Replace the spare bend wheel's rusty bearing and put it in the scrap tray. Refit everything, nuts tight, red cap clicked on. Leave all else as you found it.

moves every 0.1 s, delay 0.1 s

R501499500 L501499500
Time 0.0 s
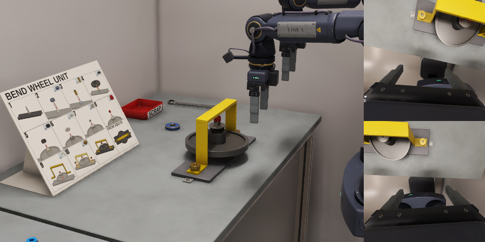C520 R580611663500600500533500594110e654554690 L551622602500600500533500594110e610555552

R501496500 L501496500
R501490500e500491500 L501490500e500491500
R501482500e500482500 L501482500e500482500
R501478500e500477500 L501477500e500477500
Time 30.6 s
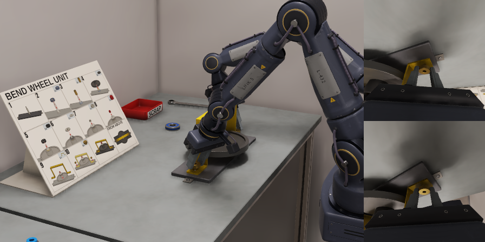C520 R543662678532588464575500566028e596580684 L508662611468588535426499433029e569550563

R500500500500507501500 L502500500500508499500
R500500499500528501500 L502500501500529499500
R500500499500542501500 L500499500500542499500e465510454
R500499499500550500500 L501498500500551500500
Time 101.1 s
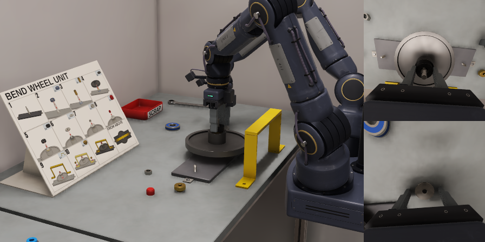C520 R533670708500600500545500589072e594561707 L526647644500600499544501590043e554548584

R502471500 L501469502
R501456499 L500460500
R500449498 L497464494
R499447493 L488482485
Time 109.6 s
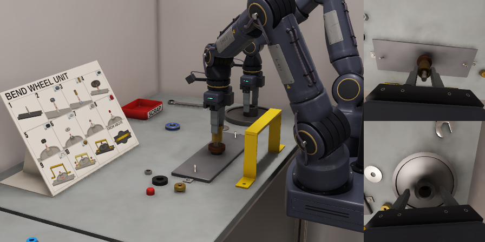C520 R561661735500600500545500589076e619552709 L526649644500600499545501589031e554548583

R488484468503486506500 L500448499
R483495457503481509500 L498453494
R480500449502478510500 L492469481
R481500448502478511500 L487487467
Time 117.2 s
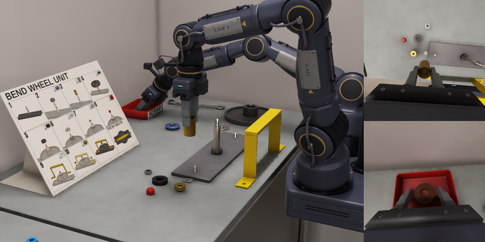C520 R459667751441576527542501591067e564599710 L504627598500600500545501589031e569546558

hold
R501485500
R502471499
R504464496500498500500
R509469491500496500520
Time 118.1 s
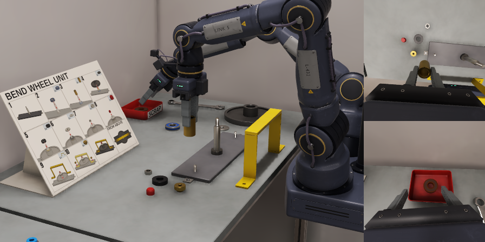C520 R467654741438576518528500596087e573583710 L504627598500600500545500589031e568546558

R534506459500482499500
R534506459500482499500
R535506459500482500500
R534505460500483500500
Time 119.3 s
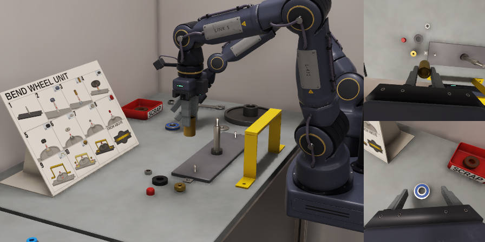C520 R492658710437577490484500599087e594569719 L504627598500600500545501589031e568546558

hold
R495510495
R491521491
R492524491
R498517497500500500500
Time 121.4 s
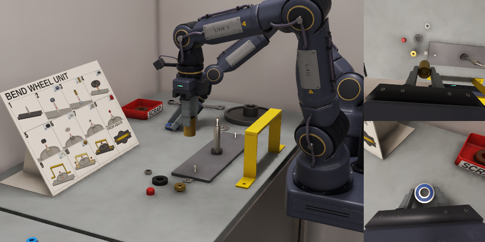C520 R489668708437577490484500599051e588574719 L504627598500600500545501589031e568546558

R504473495500498500500
R511467482500493501500
R518471469500489500500
R523475461500487500500
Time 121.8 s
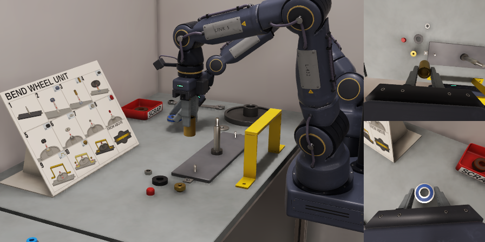C520 R492658703437577486478500598051e593570718 L505627598500600500545501589031e568546558

R524476457500485500500
R525478457500485500500
R526477455499485500500
R525477456499485500500
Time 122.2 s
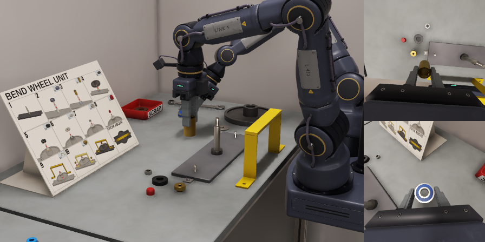C520 R502648685442577474458500591051e601564717 L504627598500600500545501589031e568546558

R526477455500484500500
R525478456500484500500
R525478456500485500500
R525477456499485500500
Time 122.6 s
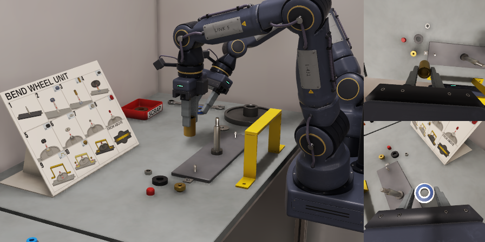C520 R512639667449577461439500579051e607560716 L504627598500600500545501589031e568546558

R525477455499485500500
R524481458500485500500e501499499
R521487464500487500500
R515500475499491500500
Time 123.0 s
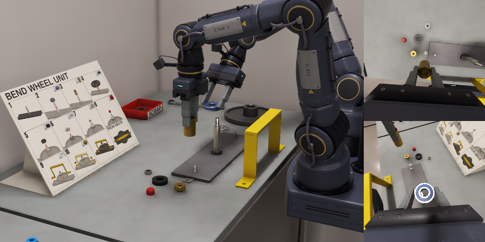C520 R522631649459577452424500565051e609558714 L504627598500600500545501589031e568546558

R509511486499495500500
R504511495
R502503499
hold
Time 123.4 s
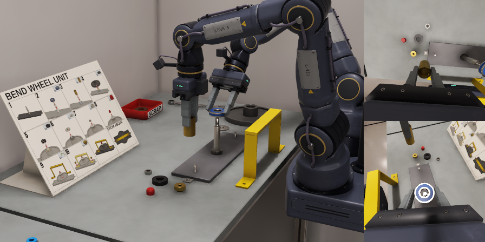C520 R525634643462577448420500559051e607559715 L504627598500600500545501589031e568546558

hold
R501509500
R500519500
R500520499
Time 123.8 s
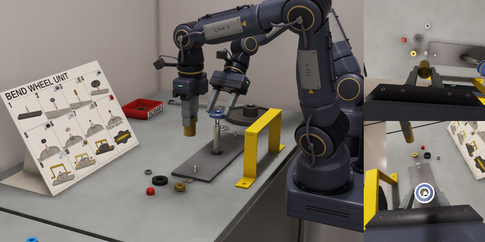C520 R525637643462577448420501560051e606559715 L505627598500600500545501589031e568546558

R500516500501500500500
R501515500
R502517500
R502523500
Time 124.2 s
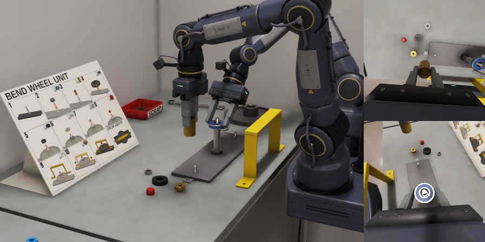C520 R525643643462577449420500559051e602561715 L504627598500600500545501589031e568546558

R501529500
R501532500
R501529500
R502521500
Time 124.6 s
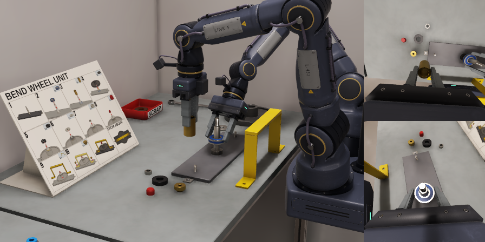C520 R525657643462577449420500559051e596565716 L504627598500600500545501589031e568546558

R501513500
R501506500
hold
hold
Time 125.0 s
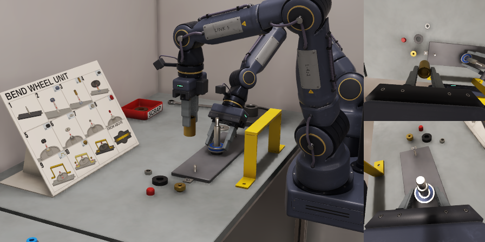C520 R525662643462577449420500559051e592568715 L505627598500600500545501589031e568546558

R502501500500500500523
hold
hold
hold
hold
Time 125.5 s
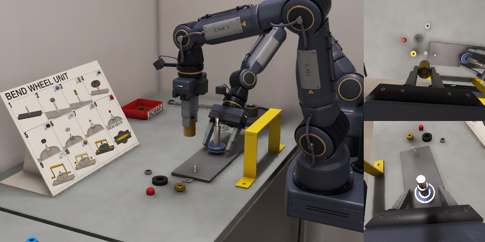C520 R525662643462577449420500559074e592568715 L504627598500600500545501589031e568546558

hold
L504498506
L509497518
R501492501500501500500 L515496531
R502480503500502499500 L520495540
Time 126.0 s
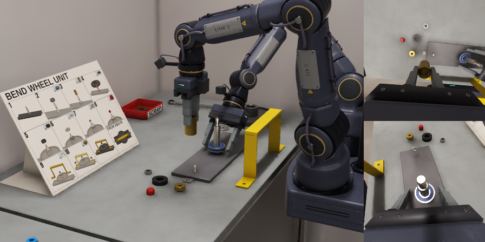C520 R525662643462577449420500559074e592568715 L505626600500600500545501589031e568546559

R506476513502506498516 L523494545
R512483528505512496500 L523494548
R517492540506517494500 L522494547
R520497548507520493500 L523494548
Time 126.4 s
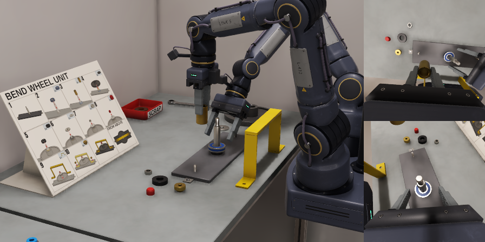C520 R527655649460580455425501567074e600561713 L514625619499600499545501589031e565545563

R521499551507522492500 L522495546
R521499551507523491500 L520498543
R521498552506523490500 L517505534
R521499553505523489500 L511514521
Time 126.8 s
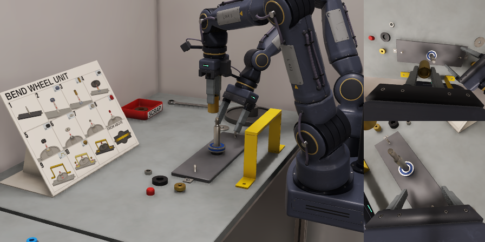C520 R535654670459588475450501586090e615552706 L523623639499600499545501589031e560545573

R521499552504522489500 L505515508
R520499550504522489500
R521499552503523488500 L501501499
R521499552502523488500
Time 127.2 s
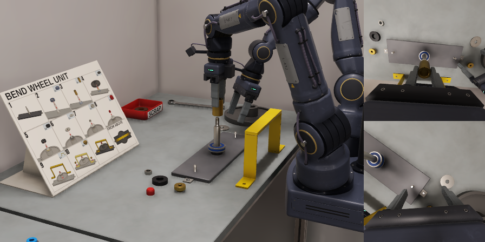C520 R543654689467594491476501597090e623549703 L526628645500600499545501589031e558546577

R521499552501522488500
R521499551500522489500
R521500552499522489500
R521500551498522489500
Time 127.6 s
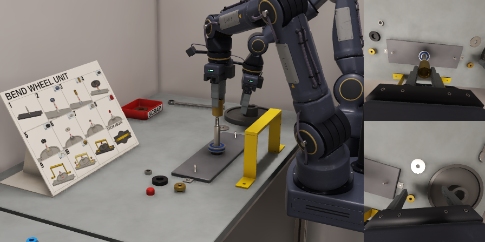C520 R552653711482598501509501600090e625549704 L526628644500600500545501589031e558546577

R518499545498520490500
R516499538498517492500
R511499524499511495500
R505499510
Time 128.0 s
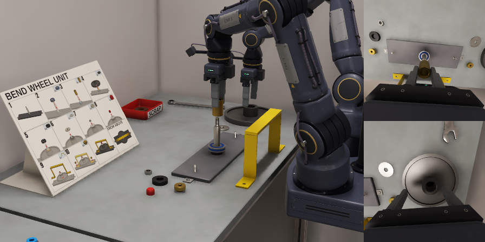C520 R560653733498600500542501591090e622551708 L526628645500600499545501589031e558546577

R501499502500501499500
hold
hold
hold
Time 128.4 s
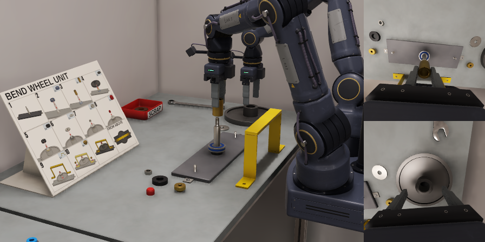C520 R562653736501600500545500589090e621551709 L526628644500600499545501589031e558546577

hold
L500499499
hold
L500499498
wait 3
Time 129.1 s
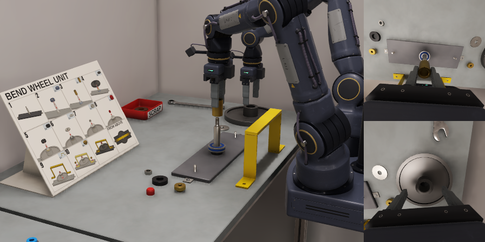C520 R561653736500600500545500589090e621551709 L526628644500600499545501589031e558546577

L501508500
L501517500
L500519499
R501502499 L500515499
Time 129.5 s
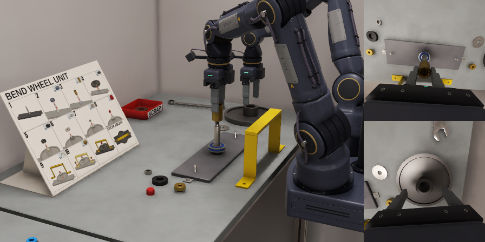C520 R561653736500600500545500589090e621551709 L526633644500600499545501589031e558546578

R501513499 L501513499
R501524500 L501513499
R501525500 L501518499
R501518499500500501460 L500524499
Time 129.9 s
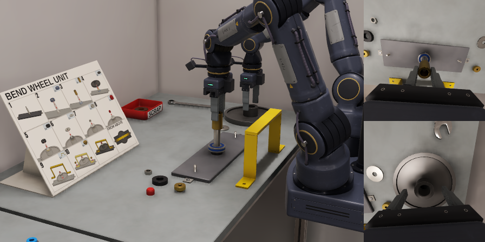C520 R562660736501600500545500589090e619553710 L526640644500600499545501589031e556547580

R501509499500500501460 L501527499
R501502499501500500460 L501524499
R501500499501500500460 L501518500
R500499499500500500472 L501511500
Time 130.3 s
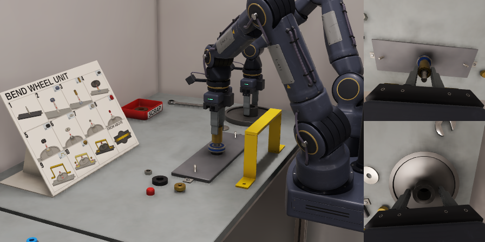C520 R562664736500600500545500589066e616554712 L526651644500600499545501589031e553548584

L501505499
hold
hold
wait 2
R500484499 L501501499500500500523
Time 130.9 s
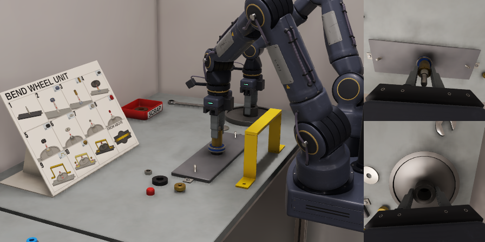C520 R562664736500600500545500589053e616554712 L526652644500600500545501589031e552549586

R500468497
R496454489
R492448479 L501499499
R488456467 L500488499
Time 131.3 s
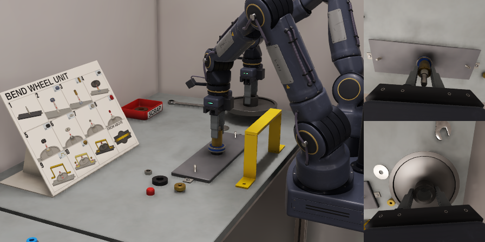C520 R561651733500600500545500589053e621551708 L526652644499600499545501589031e552549585

R484467457 L500473499
R481477449 L499457498
R481483449 L497452495500500500533
R480485447 L490453487
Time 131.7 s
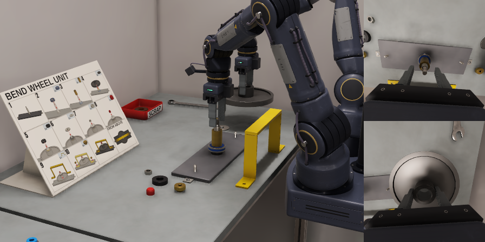C520 R554639715500600500545500589053e624548703 L525640644499600500545501589061e555547581

R480485447 L481459478
R480485448 L473472468
R481485449 L469485463
R481485447 L466493460
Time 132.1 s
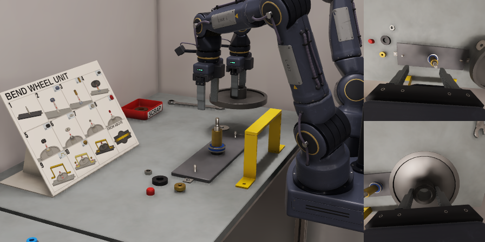C520 R545634693500600500545500589053e619547699 L516625634500600500545500589080e559546573

R481485449e477503491 L466498461
R481485449 L466500461
R481485449 L465500460
R481485448 L466502460
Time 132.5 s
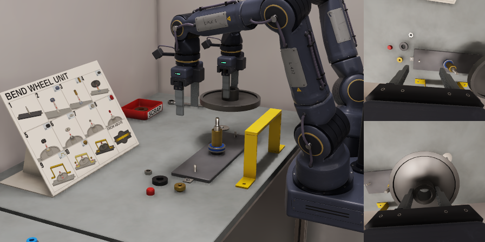C520 R536629672501600500545500589053e609548695 L501624618500600500545500589080e559547568

R481486448 L467507461500500500500
R482488452 L471519467
R484491457 L476531473
R490503470 L485541482
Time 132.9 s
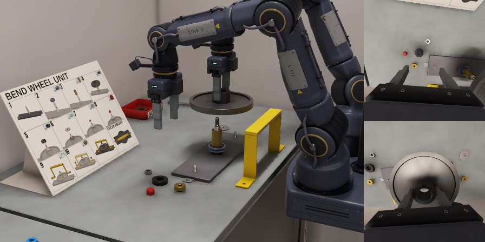C520 R529625653501600500545499589053e598550686 L489628604501600500545500589080e554549567

R495512483 L493548490
R499510496 L499550498
R501502500 L501549500
L502540500
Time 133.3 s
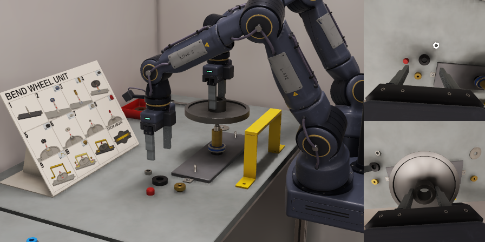C520 R525629644500600500545500589053e592552681 L484648599501600500545500589080e546552569

L502531500
L501517501
hold
hold
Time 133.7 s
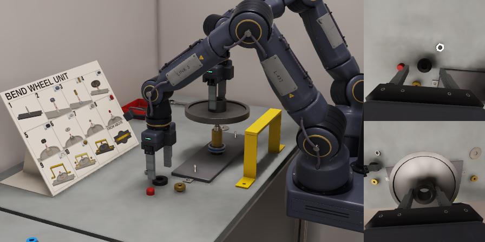C520 R525629644500600500545500589053e592552681 L484662599500600500545500589080e540556572

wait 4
R502496501
L502498501
hold
R501497501
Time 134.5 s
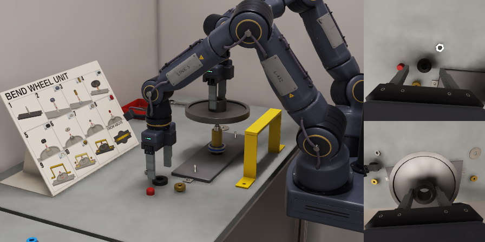C520 R525629644500600500545500589053e592552681 L484662599500600500545500589080e540556572

hold
hold
R502506501 L502509501
R502516501 L502517501501500501500
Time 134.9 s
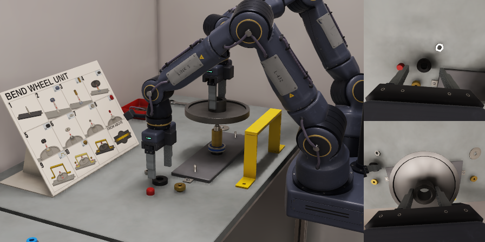C520 R525629644500600500545500589053e592552681 L484662599500600500545500589080e541556572

R502523501 L502518500
R502522500 L502512500500500500460
R502516500 L502506500500500500460
R501511501 L501501500500500500460
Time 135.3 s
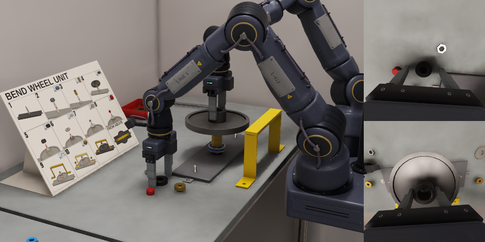C520 R525637644500600500545500589053e590554681 L484668599500600501545500589080e537558573

R501512501 L501499500
R502516501 L501499500500500500465
R502521501
R502521500
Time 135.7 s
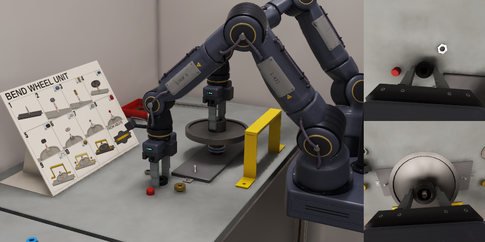C520 R525646644500600500545500589053e587555681 L484669599500600500545500589043e537558573

R502516500
R501509500
R501502500
hold
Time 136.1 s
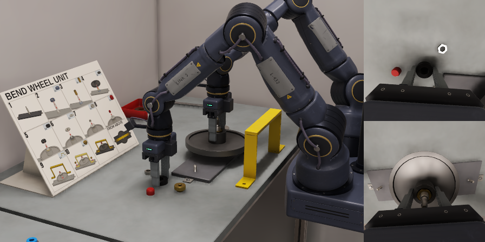C520 R526654644500600500545500589053e584557680 L484669599500600500545500589043e537558573

L501499501
hold
hold
hold
R501501501500500500523
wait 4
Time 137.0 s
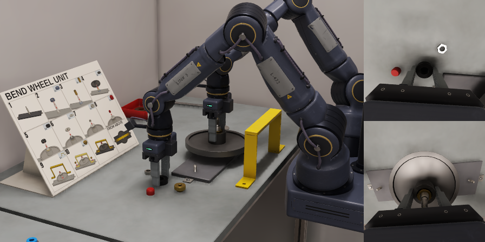C520 R525654644500600500545500589059e584557680 L484669599500600501545500589043e537558573

R502500500
R502492500 L502492501
R502477500 L503479502
R502462504 L510469510
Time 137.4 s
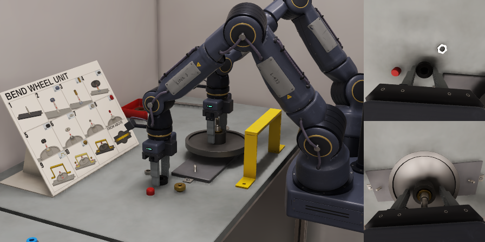C520 R525654644500600500545500589076e584557680 L484668599500600500545500589043e537558573

R503453510 L521467522
R504454522500500500510 L529470531
R505462536 L533473535
R506476546 L533474536
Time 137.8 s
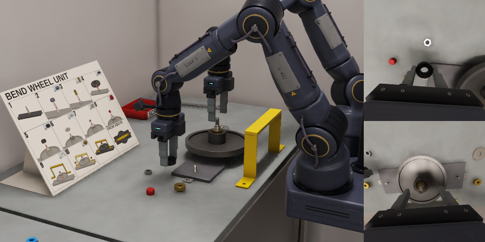C520 R526636649500600500545500589076e592553683 L491656607500600501545500589043e546552572

R507487553 L534474537
R508496554 L533475536
R508499555 L533475536
R508500555 L533474536
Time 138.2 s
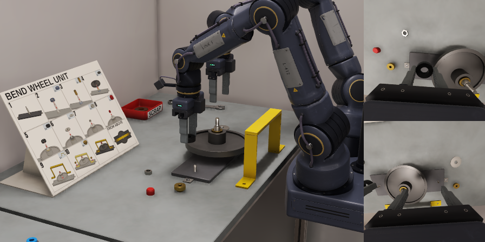C520 R529630670500600500545500589086e601550692 L505645622500600500545500589043e554548573

R508500555 L533474536
R508505555 L533476535501500500500
R507513553 L531480532
R506525543e500507517 L523491524
